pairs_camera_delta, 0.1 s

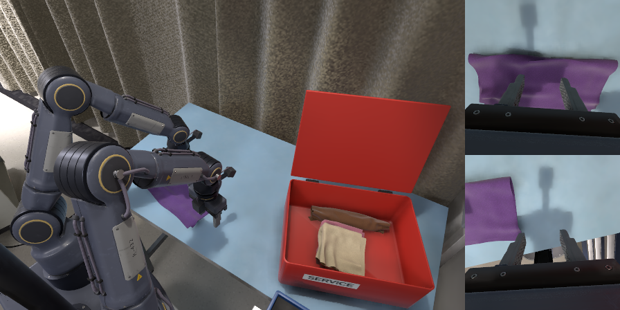R -71 189 905, 0 70 72, 73 49 -47, 54. L -171 79 1045, 0 70 72, 73 50 -48, 56. Base. Camera 868, 0 -70 -72

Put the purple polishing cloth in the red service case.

R: position x=+0 y=+0 z=+0 | L: position x=+3 y=+12 z=+14 rotation rx=+0.5 ry=+0.1 rz=-0.1 | base forward=+0 left=+0 turn_left=+0.0
